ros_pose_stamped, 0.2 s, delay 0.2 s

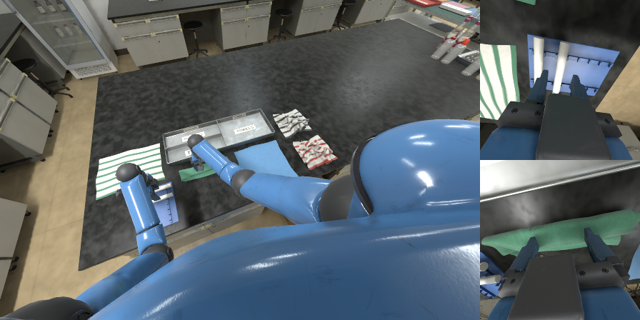R 583 0 816, 0 0 -100, -2 -100 0, 93. L 486 261 873, 0 0 -100, -100 1 0, 46. Base. Head -21 59. Camera 93 -25 1625, 48 -19 -86, -36 -93 0
right_pose: {position: {x: 0.5828, y: 0.0004, z: 0.8162}, orientation: {x: 1.000, y: -0.008, z: 0.002, w: 0.001}}
right_gripper: {position: 0.0928}
left_pose: {position: {x: 0.4861, y: 0.2613, z: 0.8725}, orientation: {x: -0.703, y: 0.712, z: 0.000, w: 0.000}}
left_gripper: {position: 0.0458}
base: {forward: 0.0000, left: 0.0000, turn_left: 0.000}
head: {pan: -0.372, tilt: 1.030}

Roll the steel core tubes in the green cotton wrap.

right_pose: {position: {x: 0.5672, y: 0.0002, z: 0.8138}, orientation: {x: 1.000, y: -0.008, z: 0.000, w: 0.002}}
left_pose: {position: {x: 0.4865, y: 0.2613, z: 0.8722}, orientation: {x: -0.702, y: 0.712, z: 0.001, w: 0.000}}
base: {forward: 0.0001, left: -0.0001, turn_left: 0.000}
